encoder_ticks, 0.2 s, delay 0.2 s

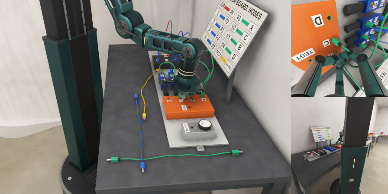R joints -4 22 67 -2 -95 -89, 474 115 73, -11 60 -79, 3 80 61, 2, tips 0 1 145, 12 7 151, -11 6 152. Torso joints 826. Base. Camera 900 -722 647, -52 66 -54, 78 62 0
2000,2301,2808,2022,963,1039,2,0,1,145,12,7,151,-11,6,152,826,0,0,2048

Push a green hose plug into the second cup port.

1997,2311,2753,2021,1008,1045,19,0,10,139,-17,-10,129,20,-12,127,826,0,0,2048
